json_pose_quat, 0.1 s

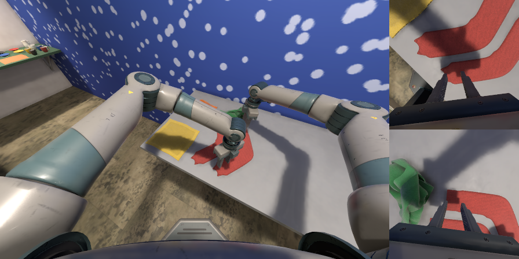R 700 -317 56, 0 0 -100, -100 9 0, 42. L 444 -149 55, 0 0 -100, 49 -87 0, 42. Base. Head 0 49. Camera 135 -3 669, 66 0 -75, 0 -100 0
{"right": {"position": [0.700, -0.317, 0.056], "rotation": [0.001, 0.673, -0.740, -0.001], "gripper": 0.042}, "left": {"position": [0.444, -0.149, 0.055], "rotation": [0.001, -0.967, -0.254, -0.001], "gripper": 0.042}, "base": [0.000, 0.000, 0.000], "head": [0.001, 0.849]}

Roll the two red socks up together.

{"right": {"position": [0.700, -0.320, 0.037], "rotation": [0.001, 0.673, -0.740, 0.000]}, "left": {"position": [0.441, -0.155, 0.036], "rotation": [0.000, -0.967, -0.254, -0.001]}}
